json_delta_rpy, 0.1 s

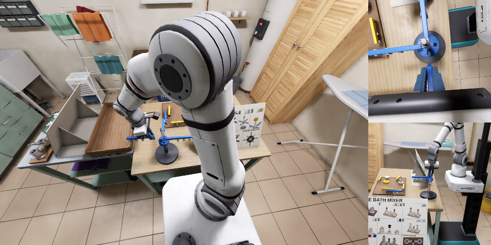R 363 251 221, -1 -21 -98, -100 6 0, 11. Base. Head -9 51. Camera -2 138 756, 62 -10 -78, -16 -99 0

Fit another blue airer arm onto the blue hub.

{"arm": {"position": {"x": -0.6, "y": -1.5, "z": -1.1}, "rotation": {"roll": 0.0, "pitch": 0.0, "yaw": 0.5}, "grip": 0.00}}
